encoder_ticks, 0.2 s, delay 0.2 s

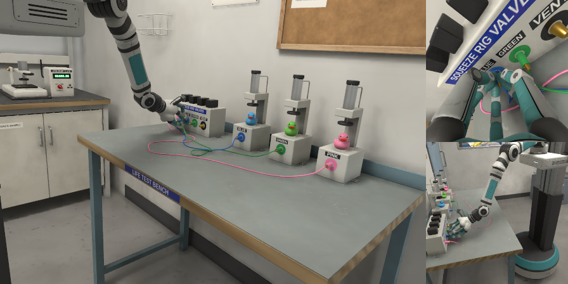R joints -22 94 54 -143 36 -8, 840 222 63, 90 -2 -44, -43 24 -87, 12, tips 0 -12 145, 10 -3 145, 9 11 146, -11 11 147, -10 -3 145. Torso joints 895. Base. Camera -229 -748 358, 78 57 -27, 60 -79 7
1797,3117,2661,424,2453,1960,12,0,-12,145,10,-3,145,9,11,146,-11,11,147,-10,-3,145,895,0,0,2048

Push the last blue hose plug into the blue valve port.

1796,3116,2665,421,2461,1965,31,0,-23,147,21,-7,147,13,19,147,-14,20,147,-22,-7,147,895,0,0,2048
